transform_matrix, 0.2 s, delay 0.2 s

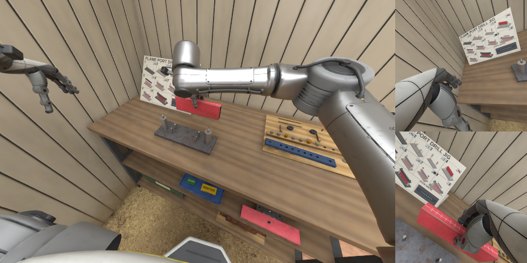R 634 146 197, 0 0 -100, 98 -19 0, 18, tips 16 33 134, 26 67 135, 8 68 135, -12 46 60. L 415 562 283, 0 0 -100, -94 -35 0, 104, tips 9 10 133, 25 -112 135, 6 -113 135, -11 -113 131. Base. Camera 135 23 516, 70 17 -70, 24 -97 0
right matrix: 0.187 0.982 0.000 0.634 0.982 -0.187 -0.002 0.146 -0.002 0.001 -1.000 0.197; gripper: 0.018; thumb: 0.016 0.033 0.134; index: 0.026 0.067 0.135; middle: 0.008 0.068 0.135; ring: -0.012 0.046 0.060
left matrix: 0.348 -0.938 0.001 0.415 -0.938 -0.348 0.000 0.562 0.000 -0.001 -1.000 0.283; gripper: 0.104; thumb: 0.009 0.010 0.133; index: 0.025 -0.112 0.135; middle: 0.006 -0.113 0.135; ring: -0.011 -0.113 0.131
base: 0.000 0.000 0.000

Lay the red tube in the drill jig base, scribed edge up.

right matrix: 0.186 0.983 0.002 0.612 0.983 -0.186 0.000 0.197 0.000 0.002 -1.000 0.171; gripper: 0.003; thumb: 0.019 0.064 0.121; index: 0.023 0.053 0.129; middle: 0.006 0.051 0.128
left matrix: 0.347 -0.938 0.001 0.415 -0.938 -0.347 0.000 0.562 0.001 -0.001 -1.000 0.283
